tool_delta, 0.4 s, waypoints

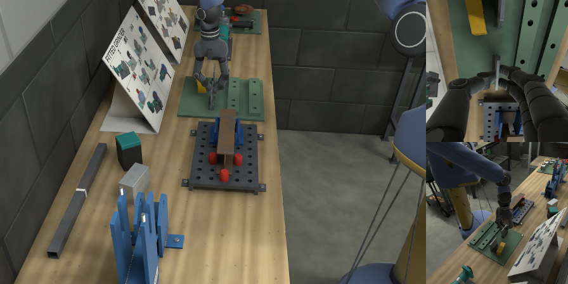R 19 786 1348, 6 100 -1, 100 -6 -6, 0, tips 0 -11 176, 15 10 178, -15 11 178. Camera 868, 2 61 79, 100 -3 0

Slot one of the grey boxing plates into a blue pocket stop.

R501500494t500526486i500480491m500481491
